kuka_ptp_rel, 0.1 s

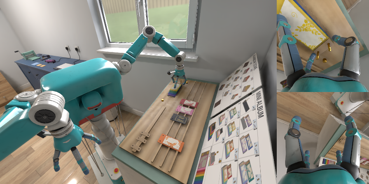R joints 88 46 -47 98 -84 115 162, 456 -163 208, -1 -1 -100, 0 100 -1, 126, tips 0 -73 123, 72 0 123, 0 72 123, -72 0 123. L joints 39 127 -77 103 121 -52 0, 229 660 39, -1 0 -100, -94 -35 1, 65, tips 0 39 123, 95 0 109, 0 -39 123, -95 0 109. Torso joints 324. Base. Camera 814 -109 611, -70 44 -56, 60 79 -13

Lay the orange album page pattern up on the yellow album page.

L: PTP_REL {A1 0.07, A2 0.14, A3 0.04, A4 -0.03, A5 0.10, A6 -0.18, A7 -0.11}
L: GRIP(69.0)
L: SET_thumb({thumb_x 0.0, thumb_y 4.1, thumb_z 0.0})
L: SET_middle({middle_x 0.0, middle_y -4.0, middle_z 0.0})
